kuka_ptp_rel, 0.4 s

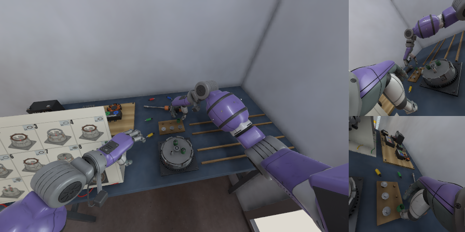R joints 51 26 -24 84 52 -72 -26, 557 -154 54, 1 1 -100, 70 71 1, 28, tips 15 25 125, 24 68 126, 6 68 125, -10 40 66. L joints 16 36 -23 136 33 -54 2, 383 59 113, 28 -26 -92, -67 63 -39, 70, tips 15 -4 125, 21 -89 125, 4 -89 125, -12 -90 122. Torso joints 488. Base. Camera 132 -20 539, 65 -17 -74, -25 -97 0

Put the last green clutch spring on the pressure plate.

R: PTP_REL {A1 -0.25, A2 -0.50, A3 -0.48, A4 -0.90, A5 -0.83, A6 0.53, A7 0.33}
L: GRIP(70.0)
